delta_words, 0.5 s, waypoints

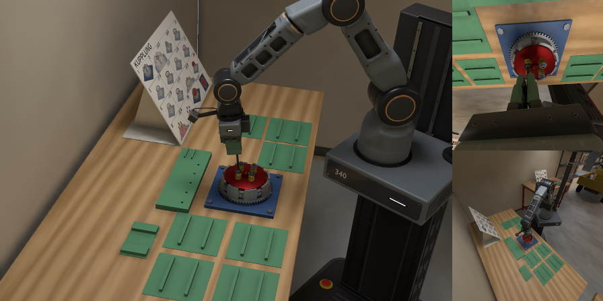R 55 933 1379, 14 99 -1, 8 0 100, 5. Base. Camera 1088, 2 56 83, 100 -4 0

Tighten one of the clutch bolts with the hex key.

R right 6 near 1 tipleft 4 close 5 B500500500
